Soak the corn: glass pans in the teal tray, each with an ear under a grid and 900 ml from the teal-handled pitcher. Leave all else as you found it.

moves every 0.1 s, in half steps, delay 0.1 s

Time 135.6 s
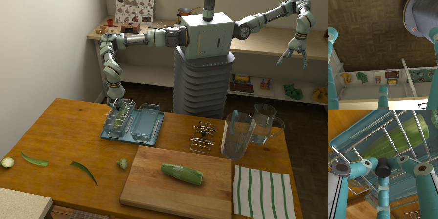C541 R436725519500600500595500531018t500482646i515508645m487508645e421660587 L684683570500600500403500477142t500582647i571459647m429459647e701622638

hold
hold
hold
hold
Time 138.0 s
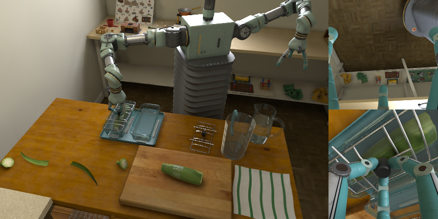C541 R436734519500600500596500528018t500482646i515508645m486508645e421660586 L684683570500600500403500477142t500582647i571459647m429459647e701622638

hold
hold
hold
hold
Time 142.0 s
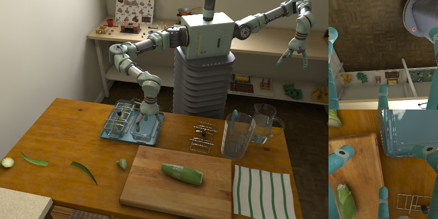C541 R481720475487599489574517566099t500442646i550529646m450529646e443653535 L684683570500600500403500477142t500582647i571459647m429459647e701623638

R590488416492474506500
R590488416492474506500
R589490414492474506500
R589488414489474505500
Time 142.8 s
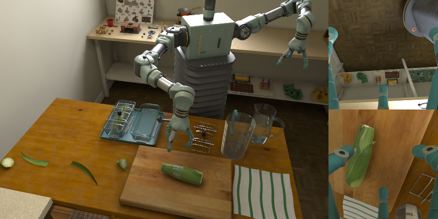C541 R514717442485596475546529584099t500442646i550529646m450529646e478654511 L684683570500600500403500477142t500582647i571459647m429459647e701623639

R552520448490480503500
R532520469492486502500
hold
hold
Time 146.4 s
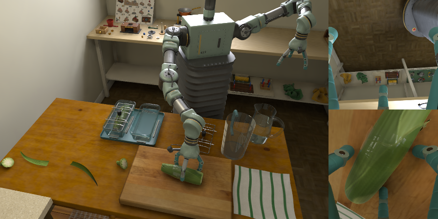C541 R524740422488594468533534588098t500443647i550528646m451529646e504671506 L685683570500600500403500477142t500582647i571459647m429459647e701623639

Rt500508500i495497500m504497500
Rt500494500i496498500m504497500
Rt500510499i487492498m513491498
Rt500523495i473484492m528483492
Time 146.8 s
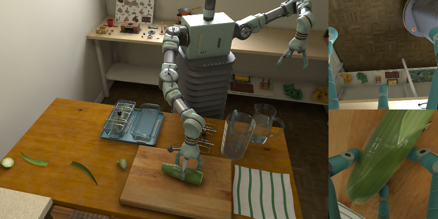C541 R524740422488594468533534588081t500451647i541524646m458525647e504671506 L685683570500600500403500477142t500582647i571459647m429459647e701623639

Rt500534491i464479485m536478485
Rt500528493i475482490m523482491
Rt500521496i492484497m504487498
Rt500515498i507487501m489491502
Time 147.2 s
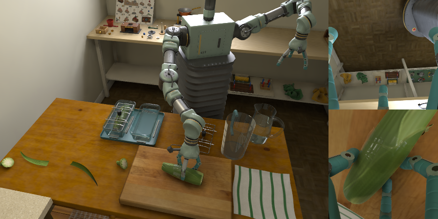C541 R524740422488594468533534588057t500451647i523522643m479521643e504671506 L685683570500600500403500477142t500582647i571459647m429459647e701623639

Rt500511498i512489501m484494502
Rt500508499i512492501m484496502
Rt500507499i512496501m488498501
Rt500506500i509498501m492498501
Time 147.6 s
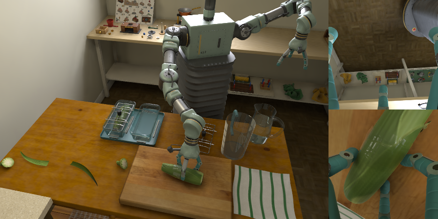C541 R524740423488594468533534588068t500449647i530521645m468521646e504671506 L685683570500600500403500477142t500582647i571459647m429459647e701623639

Rt500511499i503495500m498495500
Rt500514498i495491498m505491498
Rt500518497i487487496m513487496
R497494504i488487496m512487496
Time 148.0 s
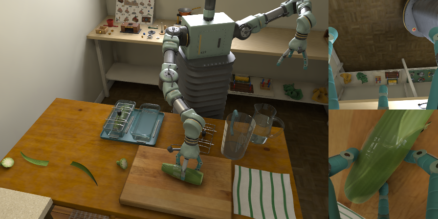C541 R524740422488594468533534588073t500450647i536521646m464522646e504671506 L685683570500600500403500477142t500582647i571459647m429459647e701623639

R496478506500502500500t500516498i490488497m509488498
R495458509502506499500t500515498i493489497m507490498
R490434516504518498500t500514498i494490498m505491498
R485418529505528497500t500513498i495490498m504491498
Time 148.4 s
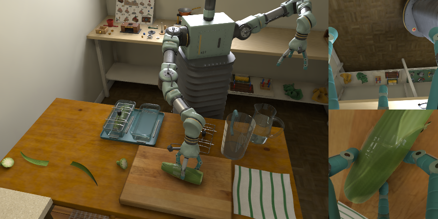C541 R524738423488594469534534588071t500450647i535521646m465521646e503669506 L685683570500600500403500477142t500582647i571459647m429459647e701623639

R472422552507536496500i496490498e452450501
R459438571508540494500m503492499e425456510
R447460588508542494500m504492499e410464517
R442474595510542493500e408468525
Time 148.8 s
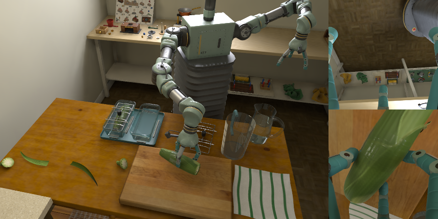C541 R520725430484596475553529580072t500450646i535521646m465521646e493661506 L685683570500600500403500477142t500582647i571459647m429459647e701623639

R442482600510542493500t500515498i495489498m505491498
R442486600510544493500
R443486599507544492500
R443484599507544492500
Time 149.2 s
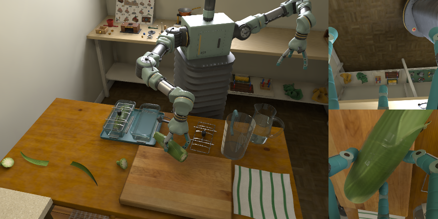C541 R510722448483597485573523564072t500450646i535520646m465521646e475655512 L684683570500600500403500477142t500582647i571459647m429459647e701623639

R442486600507542492500t500514498m504491499
R442486600506542490500
R442486600506542490500
R443486601506542490500
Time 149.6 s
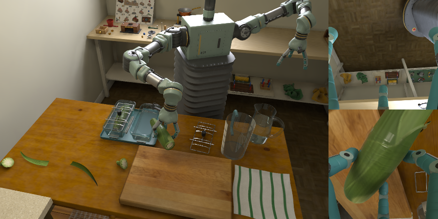C541 R499719466486599492589516543072t500450646i535520646m465521646e459652521 L684683570500600500403500477142t500582647i571459647m429459647e701623639

R443486599505542491500
R443488599504544489500i496490498m503490498
R443486599502544490500
R443488599502542490500
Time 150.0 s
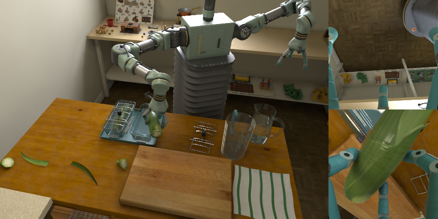C541 R489718484491600498598509517072t500450646i535520646m465521646e444650535 L684683570500600500403500477142t500582647i571459647m429459647e701623639

R448494594502540490500
R453502585502538490500
R464512564500532491500
R476518543499524494500
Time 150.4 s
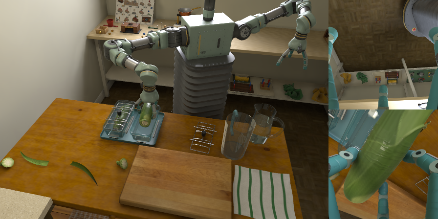C541 R479717501497600500600503491072t500450646i535520646m464520646e432653552 L684683570500600500403500477142t500582647i571459647m429459647e701623638

R490514520501514497500t500515498i495489498m503490498
hold
R501498502
hold
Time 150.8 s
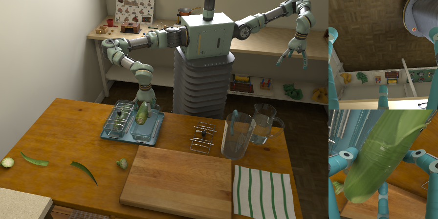C541 R476720506500600500598500480072t500449646i535520646m464520646e429655558 L684683570500600500403500477142t500582647i571459647m429459647e701623638

hold
hold
hold
hold
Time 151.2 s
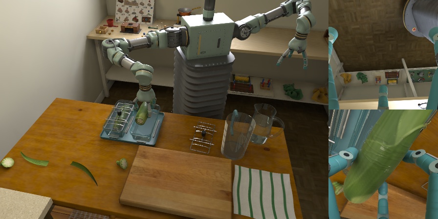C541 R476720506500600500598500480072t500449646i535520646m464520646e429655558 L684683570500600500403500477142t500582647i571459647m429459647e701623638

R503496501
hold
hold
hold
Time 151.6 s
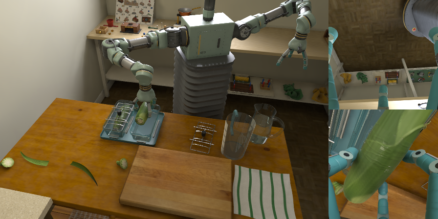C541 R476721506500600500598500480072t500449646i535520646m464520646e429655558 L684683570500600500403500477142t500582647i571459647m429459647e701623638

R499512503
R499532503
R499554503
R501560502
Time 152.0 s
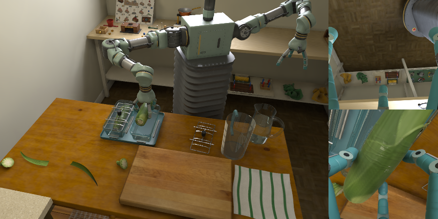C541 R476723506500600500598500480072t500449646i535520646m464520646e429655557 L684683570500600500403500477142t500582647i571459647m429459647e701623638

R501554502
R500540500498500501500
R499524503
R499514503
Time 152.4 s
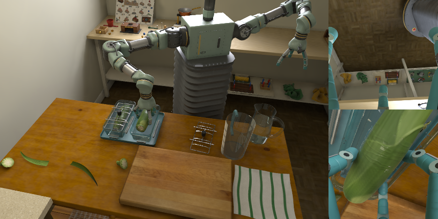C541 R477734506500600500598500480072t500449646i535520646m464520646e430657556 L684683570500600500403500477142t500582647i571459647m429459647e701623638

R501508502
R501508502
R501508502
R499508503
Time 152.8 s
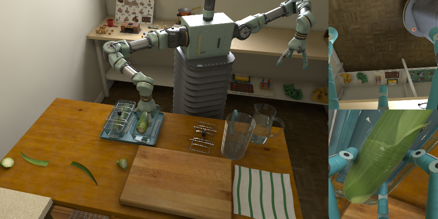C541 R476737506500600500598500480072t500449646i535520646m464520646e430658555 L684683570500600500403500477142t500582647i571459647m429459647e701623638

R499506503
R499506503
R501508502e504496489
R501508502
